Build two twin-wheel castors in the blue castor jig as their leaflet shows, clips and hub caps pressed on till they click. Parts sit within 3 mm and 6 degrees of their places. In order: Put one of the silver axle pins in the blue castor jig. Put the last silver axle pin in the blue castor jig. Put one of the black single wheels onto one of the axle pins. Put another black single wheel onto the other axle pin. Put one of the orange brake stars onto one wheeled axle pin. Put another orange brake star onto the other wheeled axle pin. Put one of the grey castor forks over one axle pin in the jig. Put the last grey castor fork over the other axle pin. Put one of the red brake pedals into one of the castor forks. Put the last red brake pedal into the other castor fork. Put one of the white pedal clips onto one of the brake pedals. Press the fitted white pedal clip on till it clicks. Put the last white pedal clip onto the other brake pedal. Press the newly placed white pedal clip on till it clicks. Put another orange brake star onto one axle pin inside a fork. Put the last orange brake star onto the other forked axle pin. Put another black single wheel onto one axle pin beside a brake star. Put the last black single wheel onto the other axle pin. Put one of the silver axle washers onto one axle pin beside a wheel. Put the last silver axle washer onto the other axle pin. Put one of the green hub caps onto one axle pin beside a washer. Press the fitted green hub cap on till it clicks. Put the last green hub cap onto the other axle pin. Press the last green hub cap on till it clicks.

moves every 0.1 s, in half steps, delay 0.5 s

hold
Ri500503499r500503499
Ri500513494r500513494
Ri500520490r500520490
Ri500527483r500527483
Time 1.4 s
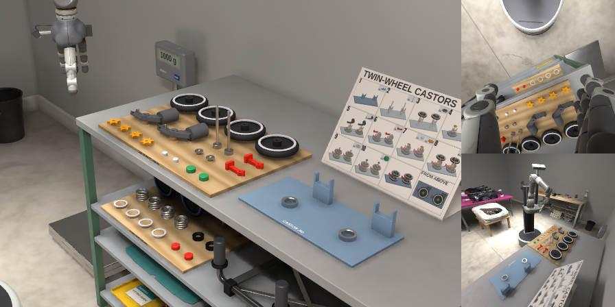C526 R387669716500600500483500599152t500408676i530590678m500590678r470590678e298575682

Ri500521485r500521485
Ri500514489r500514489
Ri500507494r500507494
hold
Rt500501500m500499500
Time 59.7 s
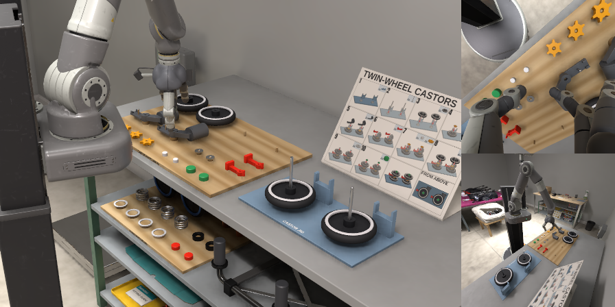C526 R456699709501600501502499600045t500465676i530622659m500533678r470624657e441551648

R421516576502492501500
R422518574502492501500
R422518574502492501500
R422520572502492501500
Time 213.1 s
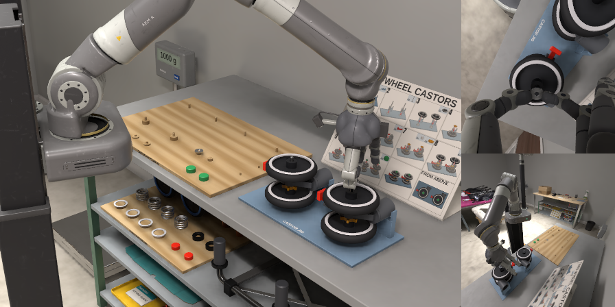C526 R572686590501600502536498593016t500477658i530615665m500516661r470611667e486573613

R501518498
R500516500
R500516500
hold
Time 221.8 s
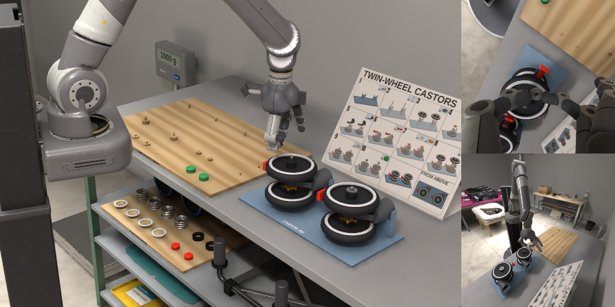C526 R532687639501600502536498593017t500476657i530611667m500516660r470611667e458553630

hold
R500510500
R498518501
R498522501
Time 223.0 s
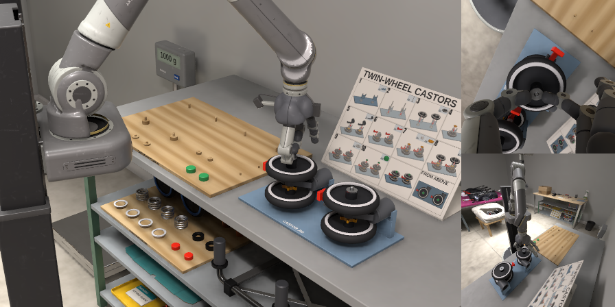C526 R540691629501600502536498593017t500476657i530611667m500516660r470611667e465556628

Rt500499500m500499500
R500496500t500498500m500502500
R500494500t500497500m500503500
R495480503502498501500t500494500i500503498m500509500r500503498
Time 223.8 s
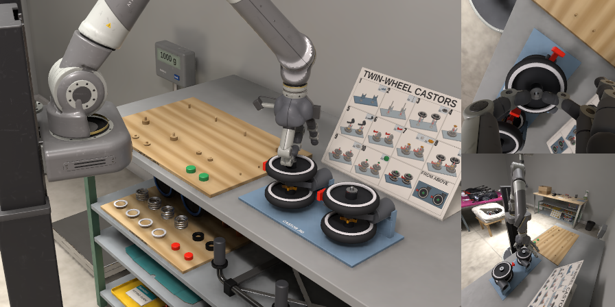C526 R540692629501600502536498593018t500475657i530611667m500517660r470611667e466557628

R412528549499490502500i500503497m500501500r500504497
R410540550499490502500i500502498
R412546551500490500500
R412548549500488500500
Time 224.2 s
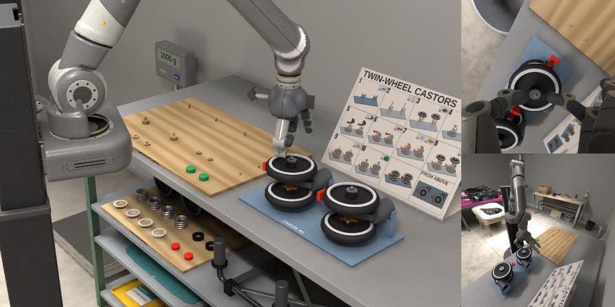C526 R536686631501600503533497594031t500471657i530617663m500525660r470617662e460553627

R412548549500488500500
R414548549500490500500e490504530
R415550547502490501500e494508536
R420556544502490501500e507514537
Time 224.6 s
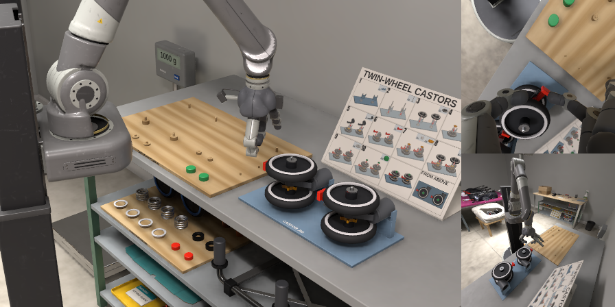C526 R516692643501600502526498597033t500470657i530624657m500527660r470624657e452549629

R432558537500490500500
R454552525499492502500
R474540514501494502500
R491522504
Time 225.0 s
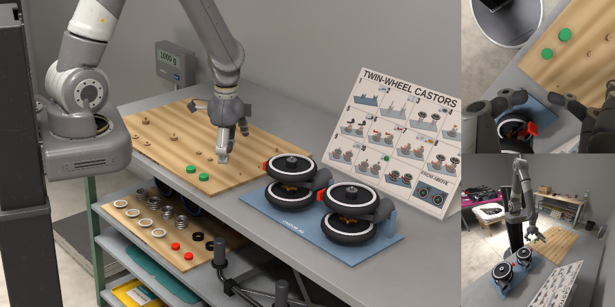C526 R499702653501600502518498598034t500470657i530624657m500527660r470624657e448549634

hold
hold
hold
R500510500
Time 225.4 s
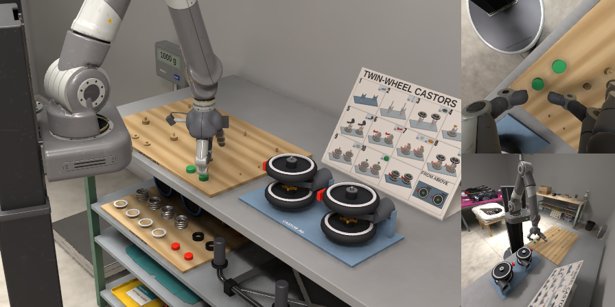C526 R484715661500600501511499599034t500470657i530624657m500527660r470624657e451553643

R499522502
R501522502
R502516501
R500508500501500498500
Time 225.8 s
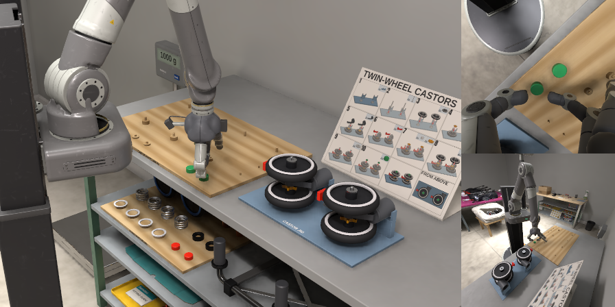C526 R483717661500600502510498599034t500470657i530624657m500527660r470624657e454555644

hold
hold
hold
Rt500505500m500495500
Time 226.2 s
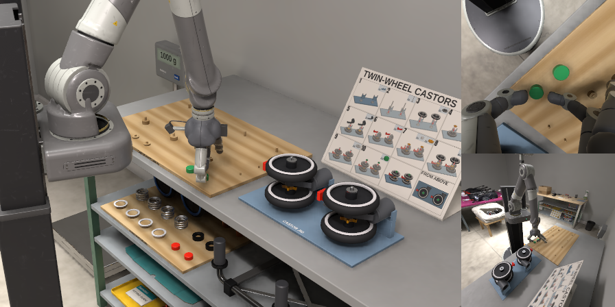C526 R483721662500600502510498599034t500470657i530624657m500527660r470624657e457557645

hold
Rm500495500
Rt500503500m500495500
Rm500495500
Rt500503500m500495500
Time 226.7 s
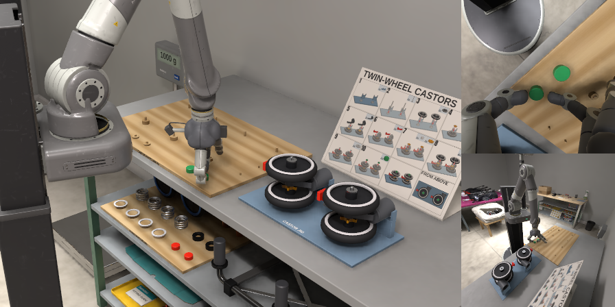C526 R483721662501600502510498599033t500470657i530624657m500527660r470624657e458558646

Rt500504500m500495500
Rt500500499i500499501m500497498r500499501
R500494500t500500499i500494505r500494505
R500480500i500493506r500493506
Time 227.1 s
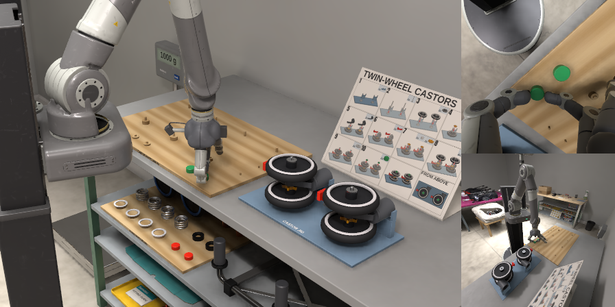C526 R483721662501600502510498599022t500475658i530624657m500520660r470624657e458558646

R501456498t500503499i500492506m500497499r500492506
R501430498i500492506r500493506
R508414492r500494504
R524408480
R545418465i500498502r500499500
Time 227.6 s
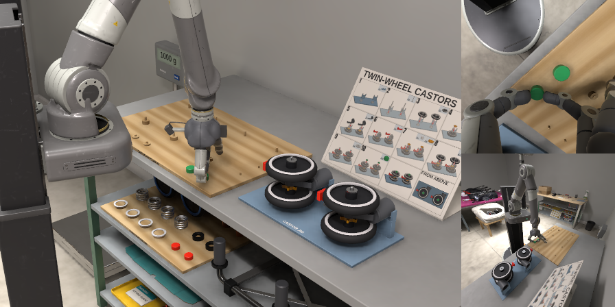C526 R483721662501600502510498599020t500475658i530623659m500518660r470623659e457557646

R563436451i500498501r500499501
R576452442
R582466435
R584476434
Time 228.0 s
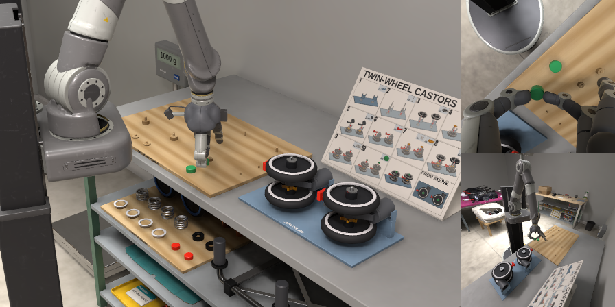C526 R483709662501600503510497599020t500475658i530614665m500519660r470615665e445549638

R584484434
R584488434
R585488432e544516499
R585490432
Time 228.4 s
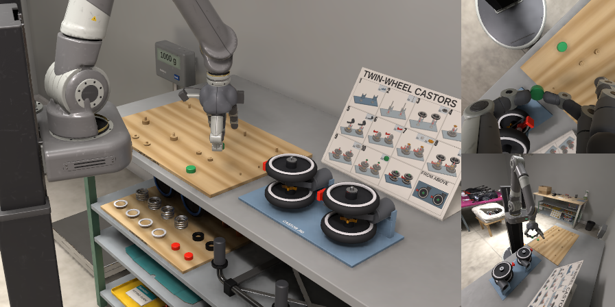C526 R494693653501600503510497599020t500475658i530611668m500519660r470612667e439545628

R584492434
R585492432
R583490431
R582490433
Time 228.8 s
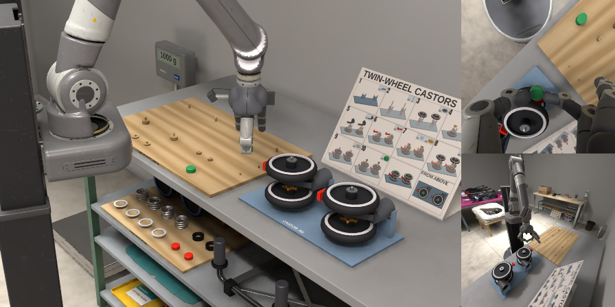C526 R514688637500600503510497599020t500475658i530610668m500519660r470611668e447547625

R584492434
R584492434
R584490434
R582492435
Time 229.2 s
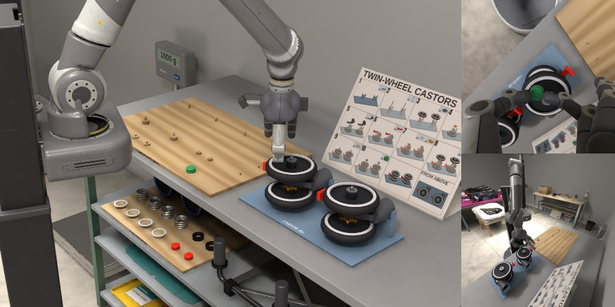C526 R531686623500600503510497599020t500475658i530610668m500519660r470611668e459552624

R579494437
R566500448
R545508465e534534491
R524510482
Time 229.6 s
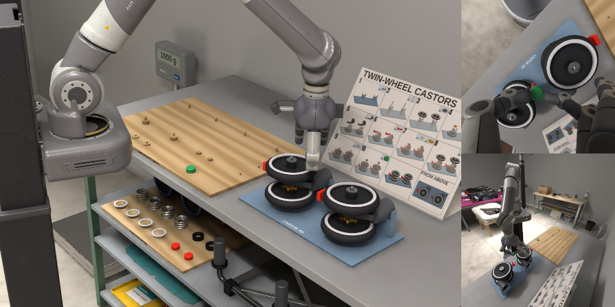C526 R552684607500600503510497599020t500475658i530610668m500519660r470611668e471559619

hold
R501502498
hold
hold
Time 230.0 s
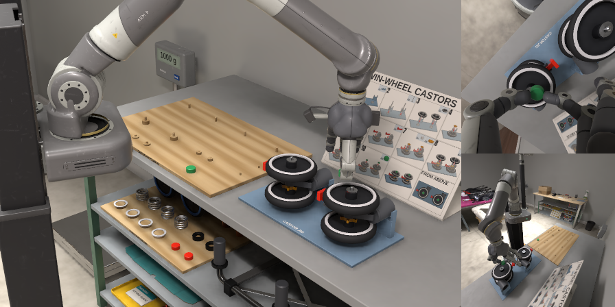C526 R567682594500600503510497599020t500475658i530610668m500519660r470611668e483569613

R500506500
R498512499499500498500
R498516499
R500516500
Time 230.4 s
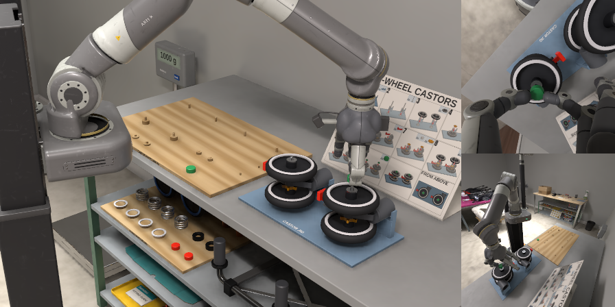C526 R572684590500600503510497599020t500475658i530610668m500519660r470611668e486572612

R500516500
R500514500
hold
hold
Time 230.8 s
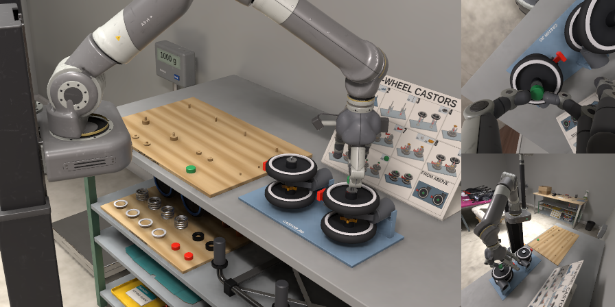C526 R572685590501600502510498599020t500475658i530610668m500519660r470611668e486572613

hold
Rt500502499m500497499
R500498500t500501500m500499500
R500496500t500499500m500501500
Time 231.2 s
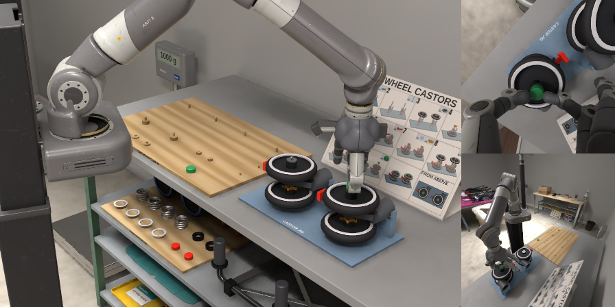C526 R571689590501600502510498599020t500475658i530610668m500519660r470611668e487573612

R500494500t500497500m500502500
R500492500t500496500m500504500
R501492498t500498500i500505497m500505500r500505496
Ri500510493r500509493
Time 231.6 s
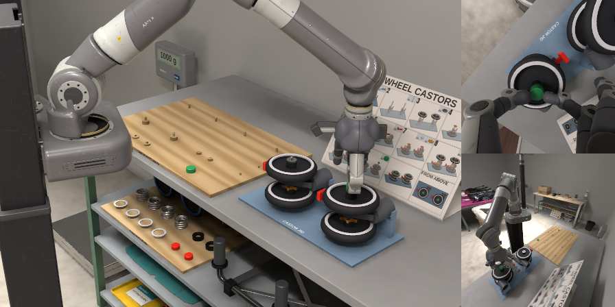C526 R571689590501600502510498599020t500475658i530610668m500519660r470611668e487573612

Rt500501500i500511492r500511492
Ri500508493r500508493
Ri500505496r500505496
Rt500505500i500504497m500495500r500504497
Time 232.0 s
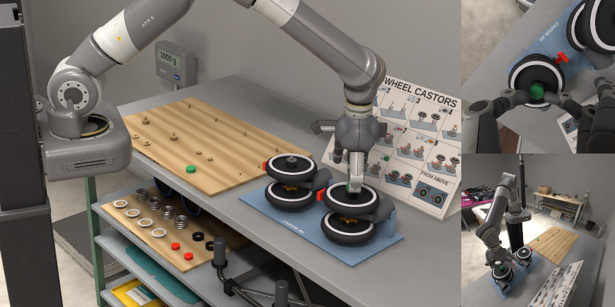C526 R571688590501600502510498599023t500474658i530610668m500520661r470611668e486573613

Rt500505500
Rt500505500m500494500
Rm500494500
Rt500503500m500494500
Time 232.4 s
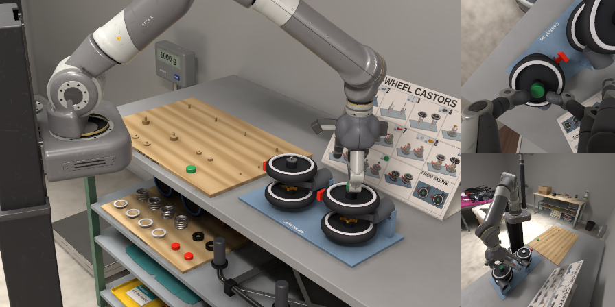C526 R572687590501600502510498599028t500473658i530621660m500524661r470621660e486572612

Rt500503500m500494500
Rt500504499m500494499
Rt500504499m500494499
Rt500504500m500494500
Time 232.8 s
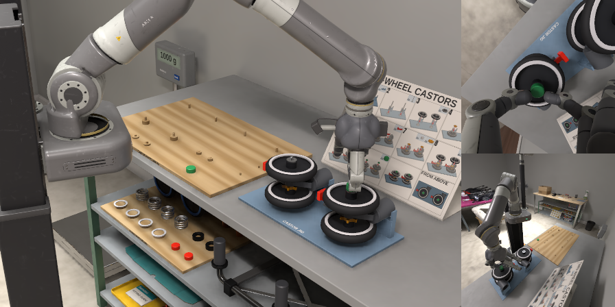C526 R572687590501600502510498599020t500477658i530624657m500520661r470624658e486573612

Rt500504500m500496500
Rt500505500
Rt500505500
Rt500505500
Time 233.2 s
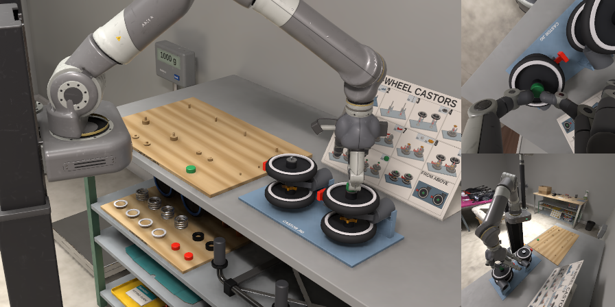C526 R572687590501600502510498599010t500480658i530624658m500513661r470623658e486573612

R498510501t500500499
R498520501t500501498i500499501m500496498r500499501
R500524500t500501499i500496503r500497503
R500530500499500502500t500510495i500496504m500484491r500496503
